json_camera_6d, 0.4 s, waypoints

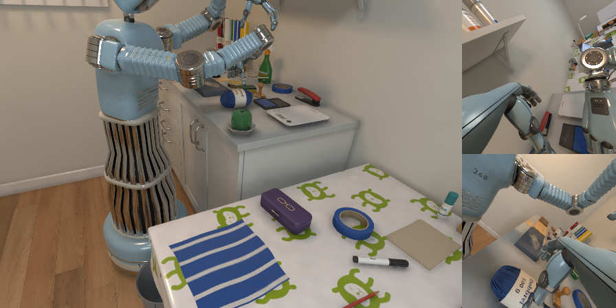R 27 -328 1172, -2 85 52, -41 -48 77, 108, tips 16 24 126, 25 154 128, 6 155 127, -11 154 123, -28 153 105. L 112 -541 1137, -4 86 50, -94 -20 26, 108, tips 16 -23 126, 25 -155 127, 6 -155 127, -11 -156 122, -28 -156 103. Camera 1334, 4 -86 -50
{"right": {"position": [0.027, -0.328, 1.172], "rotation": [-0.910, 0.202, -0.362, -0.414, -0.478, 0.775], "gripper": 0.108, "thumb": [0.016, 0.024, 0.126], "index": [0.025, 0.154, 0.128], "middle": [0.006, 0.155, 0.127], "ring": [-0.011, 0.154, 0.123], "little": [-0.028, 0.153, 0.105]}, "left": {"position": [0.112, -0.541, 1.137], "rotation": [-0.324, 0.463, -0.825, -0.945, -0.197, 0.261], "gripper": 0.108, "thumb": [0.016, -0.023, 0.126], "index": [0.025, -0.155, 0.127], "middle": [0.006, -0.155, 0.127], "ring": [-0.011, -0.156, 0.122], "little": [-0.028, -0.156, 0.103]}}

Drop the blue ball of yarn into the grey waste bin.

{"right": {"position": [0.026, -0.278, 1.200], "rotation": [-0.910, 0.198, -0.365, -0.415, -0.472, 0.778], "gripper": 0.108, "thumb": [0.016, 0.025, 0.127], "index": [0.025, 0.152, 0.129], "middle": [0.006, 0.154, 0.127], "ring": [-0.011, 0.153, 0.123], "little": [-0.028, 0.154, 0.104]}, "left": {"position": [0.112, -0.541, 1.137], "rotation": [-0.325, 0.463, -0.825, -0.945, -0.196, 0.262], "gripper": 0.108, "thumb": [0.016, -0.023, 0.126], "index": [0.025, -0.155, 0.127], "middle": [0.007, -0.155, 0.127], "ring": [-0.011, -0.156, 0.122], "little": [-0.028, -0.156, 0.103]}}
